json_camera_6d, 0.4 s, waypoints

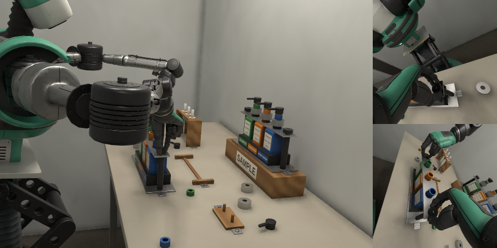R -72 70 1063, -5 96 28, 23 -26 94, 21, tips 16 28 124, 24 63 126, 7 65 125, -10 42 56, -22 41 51. L -147 -6 1316, -7 96 27, 81 -10 58, 22, tips 17 -28 124, 24 -64 125, 7 -66 124, -10 -42 56, -22 -42 51. Base. Camera 1293, 6 -96 -27
{"right": {"position": [-0.072, 0.070, 1.063], "rotation": [-0.971, -0.115, 0.209, 0.233, -0.257, 0.938], "gripper": 0.021, "thumb": [0.016, 0.028, 0.124], "index": [0.024, 0.063, 0.126], "middle": [0.007, 0.065, 0.125], "ring": [-0.010, 0.042, 0.056], "little": [-0.022, 0.041, 0.051]}, "left": {"position": [-0.147, -0.006, 1.316], "rotation": [-0.583, -0.256, 0.771, 0.810, -0.100, 0.578], "gripper": 0.022, "thumb": [0.017, -0.028, 0.124], "index": [0.024, -0.064, 0.125], "middle": [0.007, -0.066, 0.124], "ring": [-0.010, -0.042, 0.056], "little": [-0.022, -0.042, 0.051]}, "base": [0.000, 0.000, 0.000]}

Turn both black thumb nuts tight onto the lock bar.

{"right": {"position": [-0.071, 0.070, 1.062], "rotation": [-0.971, -0.113, 0.208, 0.231, -0.255, 0.939], "gripper": 0.020, "thumb": [0.016, 0.027, 0.124], "index": [0.024, 0.065, 0.125], "middle": [0.007, 0.066, 0.125], "ring": [-0.010, 0.041, 0.056], "little": [-0.022, 0.040, 0.051]}, "left": {"position": [-0.148, -0.006, 1.315], "rotation": [-0.563, -0.266, 0.782, 0.823, -0.097, 0.560], "gripper": 0.021, "thumb": [0.017, -0.027, 0.124], "index": [0.024, -0.065, 0.125], "middle": [0.007, -0.067, 0.125], "ring": [-0.010, -0.041, 0.056], "little": [-0.021, -0.041, 0.052]}, "base": [0.000, 0.000, 0.000]}
